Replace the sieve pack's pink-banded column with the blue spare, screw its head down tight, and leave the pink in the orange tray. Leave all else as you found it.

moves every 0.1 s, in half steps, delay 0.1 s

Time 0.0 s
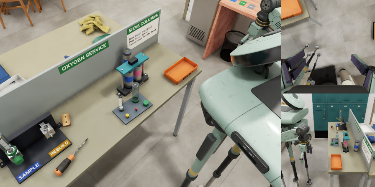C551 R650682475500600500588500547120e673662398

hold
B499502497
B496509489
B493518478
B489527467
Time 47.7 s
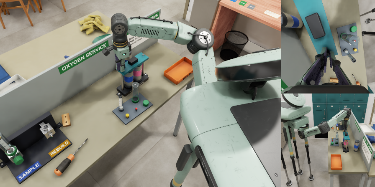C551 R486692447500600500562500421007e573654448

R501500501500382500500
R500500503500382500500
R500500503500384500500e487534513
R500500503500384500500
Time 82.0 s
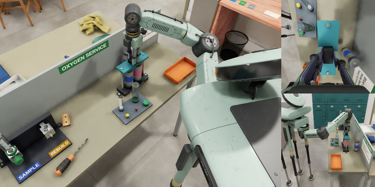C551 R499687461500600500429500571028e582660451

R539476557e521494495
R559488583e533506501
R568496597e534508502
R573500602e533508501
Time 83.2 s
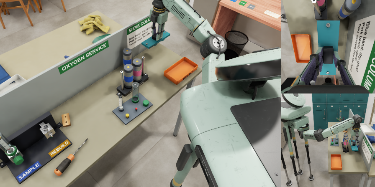C551 R533692508499600500429500571028e596666452

R501620501e537548508
R499616499e530556510
R499612499e521556510
R500586500e513540507
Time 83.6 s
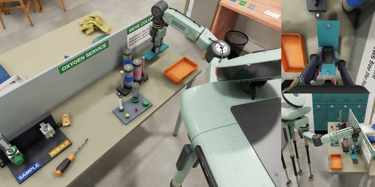C551 R533716509500600500429500571028e602677454

R499562499
R500540500
R500530500500500500518
R501516499
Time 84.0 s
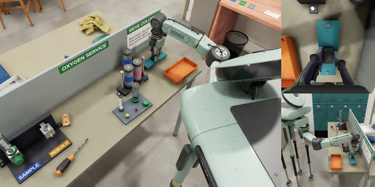C551 R533729509500600500429500571028e604682454

hold
hold
hold
hold
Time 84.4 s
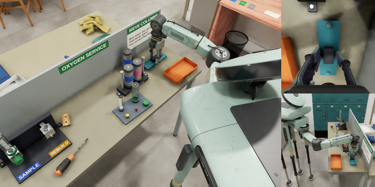C551 R533730509500600500429500571046e604682454

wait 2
R500470500500500500526
R500436500
R500402500e483448495
R500386500e477438492
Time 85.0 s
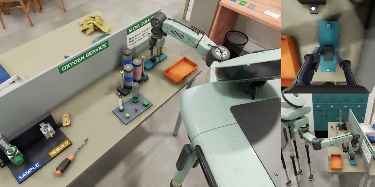C551 R533722509500600500429500571054e602677454

R499378501e470436490
R497382497e467442491
R487398482e472448489
R474422461e480458489
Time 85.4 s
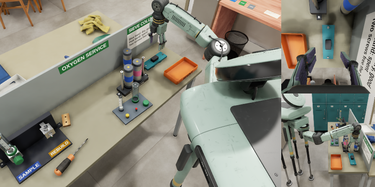C551 R533698508499600500429500571072e596665452

R454456433e491474492
R441486412e497488494
R434500399e497494497
R432500398e491492497
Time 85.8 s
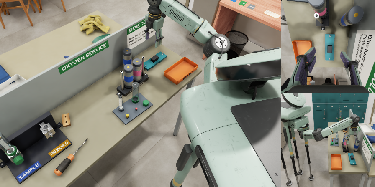C551 R523690494500600501429500571072e595661450

R432500398e480490500
R432504398e475492500
R442522413e477502503
R457544433e485512507
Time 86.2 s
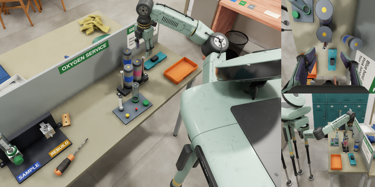C551 R509690473500600501429499571072e591659450

R478562465e500526511
R490572487e507534513
R497562500e510530510
R500550500499500501460
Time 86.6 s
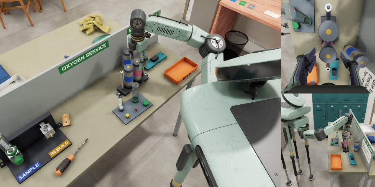C551 R505702467500600500429500571072e591665452

R500524500500500500460
R501510501500500500460
R501500501500500500460
R500500500500500500460
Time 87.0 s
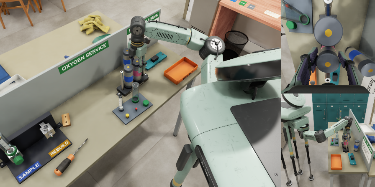C551 R505707467500600500429500571052e592666453

R500500500500500500460
R500500500500500500490
R500500500500500500490
R500500500500500500490
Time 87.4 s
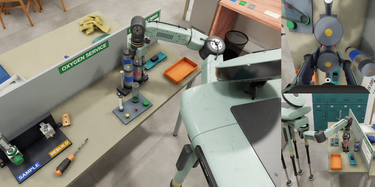C551 R505707467500600500429500571049e592666453

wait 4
R499490501
R500482500
R500472500
R500462500
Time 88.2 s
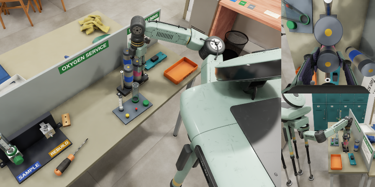C551 R505707467500600499429501571049e592666453

R499450499
R500440497e493468490
R501410499e493460485
R501406501e486458483
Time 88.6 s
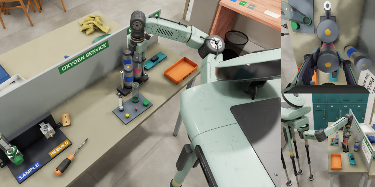C551 R505698467500600500429500571049e590661451

R500400500e477452481
R503400500e476450476
R517398505e487454476
R538416512e507466479
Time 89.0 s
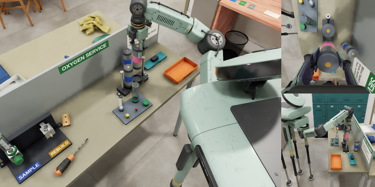C551 R505677467500600500429500571049e585651447

R574452524e546482484
R602482535e579496485
R618500539e595502483
R616508538503500497500e590504479
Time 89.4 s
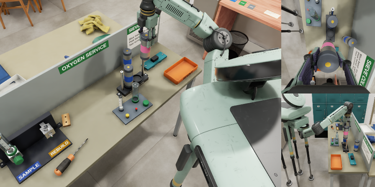C551 R521668472500600500429499571049e599649443

R611526535511500489500e582506476
R604546534518500479500e573508476
R598562534524500473500e569510475
R595570534529500470500e566512475
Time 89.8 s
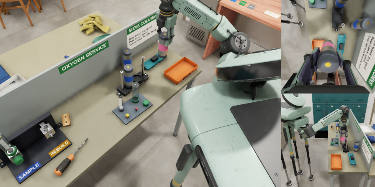C551 R544675479509599509429500571049e615651439

R594574533531500468500e563512472
R592576531531502468500e559512471
R591576530531502468500e555510470
R581574526529500470500e545510474
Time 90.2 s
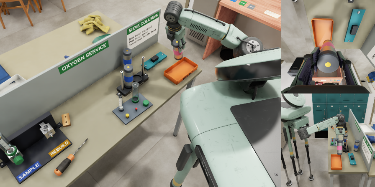C551 R563691486530591530430500571049e628654433

R555580515527500473500e527510487
R527584504524500476500e506512503
R503578494518500481500e487510516
R490566487513500487508
